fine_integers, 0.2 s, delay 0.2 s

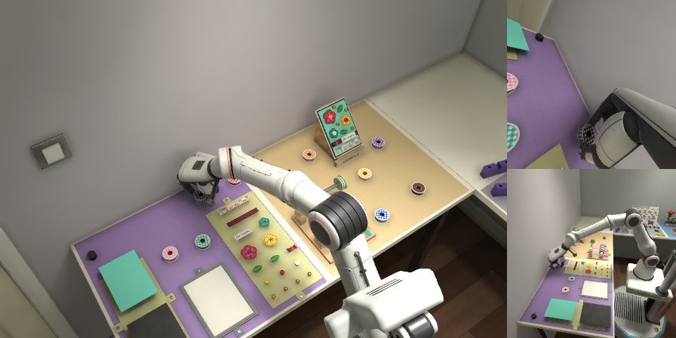R 755 199 851, 13 -13 -98, 79 62 3, 23, tips 21 35 176, 22 97 178, 9 62 97, -14 57 86, -30 57 78. Base. Camera -205 461 2147, 58 -27 -77, -43 -90 0
75534,19901,85117,13018,26637,-841,2318,2128,3465,17627,2158,9654,17813,927,6172,9675,-1390,5669,8641,-2995,5695,7778,0,0,0

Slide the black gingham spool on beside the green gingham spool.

74103,10473,88534,15042,27840,1632,823,2155,4399,17464,2263,8659,17613,929,6189,9081,-1383,5836,8061,-3017,5832,7421,1,-6,4
